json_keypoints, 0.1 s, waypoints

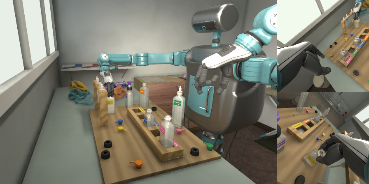R 576 -258 137, 0 0 -100, 0 100 0, 18, tips 15 29 124, 24 63 126, 6 62 125. L 386 347 312, -6 -20 -98, -95 30 0, 25, tips 15 -19 124, 15 -74 125, 7 -44 74. Base. Camera 749 745 447, -32 -90 -28, -94 33 2
{"right": {"points": [576.6, -258.1, 256.9, 576.6, -277.2, 136.9, 576.4, -238.8, 136.9], "thumb": [15.2, 29.0, 124.2], "index": [24.3, 62.9, 125.7], "middle": [6.2, 61.9, 125.3]}, "left": {"points": [393.6, 370.6, 429.4, 364.8, 353.9, 311.9, 408.0, 340.1, 312.0], "thumb": [14.8, -18.7, 124.1], "index": [14.9, -74.5, 125.2], "middle": [6.6, -43.7, 74.1]}, "base": [0.0, 0.0, 0.000]}

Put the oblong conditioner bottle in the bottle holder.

{"right": {"points": [575.6, -258.0, 260.9, 576.5, -270.0, 140.9, 576.4, -246.0, 141.0], "thumb": [15.4, 40.0, 121.4], "index": [23.3, 56.0, 124.2], "middle": [5.6, 57.6, 123.6]}, "left": {"points": [394.1, 371.3, 429.3, 364.8, 353.9, 312.0, 407.7, 339.8, 312.1], "thumb": [14.6, -18.5, 124.1], "index": [14.8, -74.3, 124.9], "middle": [6.6, -43.9, 73.6]}, "base": [-0.2, -0.6, 0.000]}
